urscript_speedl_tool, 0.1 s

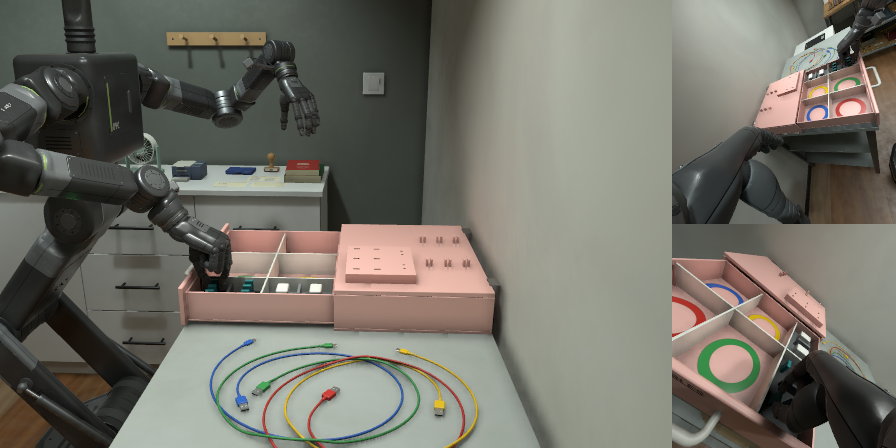R -240 458 1060, 6 100 1, 100 -6 -2, 5, tips 15 32 124, 16 59 125, 6 45 63, -10 43 56, -21 39 52. L -116 238 1583, 0 100 0, -53 0 85, 96, tips 15 12 123, 21 -106 124, 4 -106 125, -13 -107 122, -28 -104 102. Base. Camera 1324, 0 31 95, 100 0 0

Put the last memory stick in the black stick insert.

speedl(in_tool([0.006, -0.006, 0.000, 0.00, 0.00, 0.00]), a=5) # right
rq_move(255) # right
set_thumb([0.000, 0.000, 0.000]) # right
set_index([0.000, 0.000, 0.000]) # right
set_middle([0.000, 0.000, 0.000]) # right
set_ring([0.000, 0.000, 0.000]) # right
set_little([0.000, 0.000, 0.000]) # right
speedl(in_tool([0.000, 0.000, 0.000, 0.00, 0.00, 0.00]), a=5) # left
rq_move(0) # left
set_thumb([0.000, 0.000, 0.000]) # left
set_index([0.000, 0.000, 0.000]) # left
set_middle([0.000, 0.000, 0.000]) # left
set_ring([0.000, 0.000, 0.000]) # left
set_little([0.000, 0.000, 0.000]) # left
set_base([0.000, 0.000, 0.00])
